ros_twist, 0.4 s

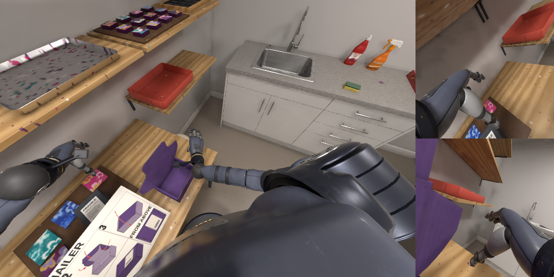R 551 -148 126, 74 -1 -68, 59 -47 66, 96, tips 15 -12 123, 21 106 124, 4 106 125, -13 107 122, -28 104 102. L 515 246 333, 19 -7 -98, -98 -8 -19, 96, tips 15 12 123, 23 -106 124, 6 -106 125, -10 -40 66, -21 -39 60. Base. Head -28 56. Camera 113 -33 798, 50 -26 -83, -47 -88 0

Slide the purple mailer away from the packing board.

right_twist: {linear: {x: 0.004, y: 0.017, z: -0.001}, angular: {x: -0.01, y: 0.00, z: 0.03}}
right_gripper: {position: 0.096}
right_thumb: {thumb_x: 0.000, thumb_y: 0.000, thumb_z: 0.000}
right_index: {index_x: 0.000, index_y: 0.000, index_z: 0.000}
right_middle: {middle_x: 0.000, middle_y: 0.000, middle_z: 0.000}
right_ring: {ring_x: 0.000, ring_y: 0.000, ring_z: 0.000}
right_little: {little_x: 0.000, little_y: 0.000, little_z: 0.000}
left_twist: {linear: {x: -0.007, y: 0.013, z: -0.001}, angular: {x: 0.00, y: 0.00, z: 0.01}}
left_gripper: {position: 0.096}
left_thumb: {thumb_x: 0.000, thumb_y: 0.000, thumb_z: 0.000}
left_index: {index_x: 0.000, index_y: 0.000, index_z: 0.000}
left_middle: {middle_x: 0.000, middle_y: 0.000, middle_z: 0.000}
left_ring: {ring_x: 0.000, ring_y: 0.000, ring_z: 0.000}
left_little: {little_x: 0.000, little_y: 0.000, little_z: 0.000}
cmd_vel: {linear: {x: 0.000, y: 0.000}, angular: {z: -0.002}}
head: {pan: 0.00, tilt: 0.00}
